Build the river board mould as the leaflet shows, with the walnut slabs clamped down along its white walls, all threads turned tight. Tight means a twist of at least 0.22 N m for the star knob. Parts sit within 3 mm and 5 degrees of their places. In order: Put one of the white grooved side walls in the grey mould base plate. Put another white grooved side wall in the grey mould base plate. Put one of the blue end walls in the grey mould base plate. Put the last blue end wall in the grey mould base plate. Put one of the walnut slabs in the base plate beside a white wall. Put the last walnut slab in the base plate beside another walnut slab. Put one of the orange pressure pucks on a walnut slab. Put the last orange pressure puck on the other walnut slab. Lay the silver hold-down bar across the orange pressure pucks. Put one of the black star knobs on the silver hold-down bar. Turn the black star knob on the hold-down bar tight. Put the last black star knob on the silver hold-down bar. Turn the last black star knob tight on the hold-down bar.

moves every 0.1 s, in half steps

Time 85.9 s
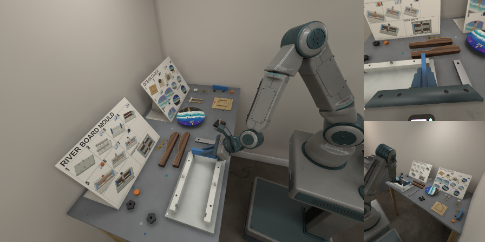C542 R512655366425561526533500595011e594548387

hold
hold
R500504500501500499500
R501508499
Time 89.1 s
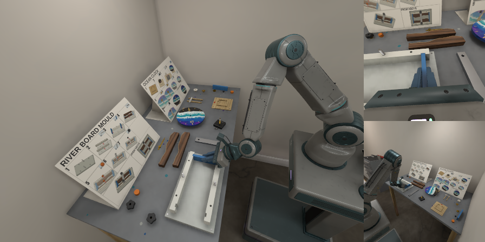C542 R513667365426562526532499595011e585557390

hold
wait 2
R501500501500500500517
hold
hold
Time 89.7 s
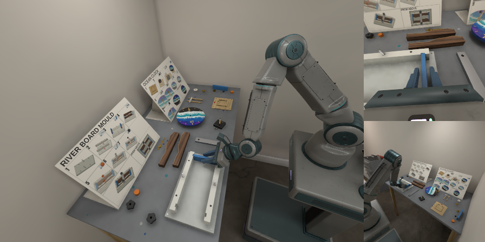C542 R513667365426562526532499595028e585557391

hold
R504488499
R511466497
R513452513501500499508
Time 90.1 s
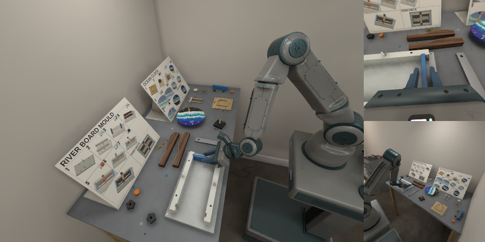C542 R514664365426562526532499595028e587554390

R502454547
R485462586
R472468616501502501500
R471470632
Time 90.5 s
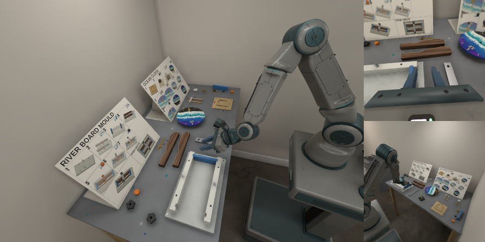C542 R512656380426562527533498594036e598548393

R472472636503502500500
R480474640503502500500
R488478640504504501500
R501482641
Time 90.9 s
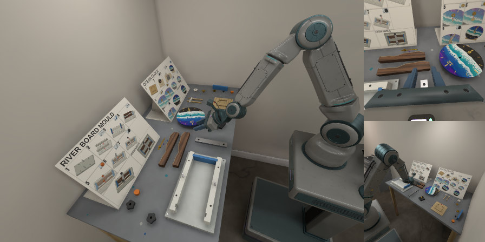C542 R507651408426561529535497594036e606547402

R513486640503502500500
R525490640503502500500
R536494637504502501500
R543498636
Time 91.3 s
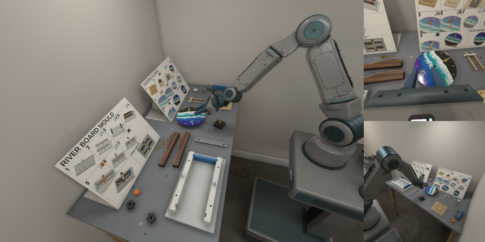C542 R511649437427560532536495593036e616550413

R546500636501504501500
R546500636503504500500
R546500633
R549498633503502500500
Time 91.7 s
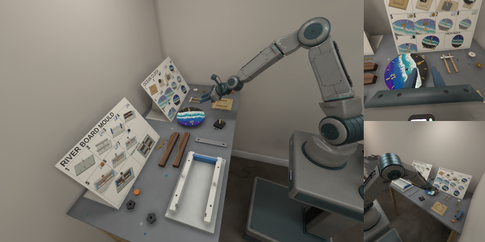C542 R521649464427560534538494592036e627556425

R554500633503504500500
R560504627
R570506620503502503500
R583508616503504503500
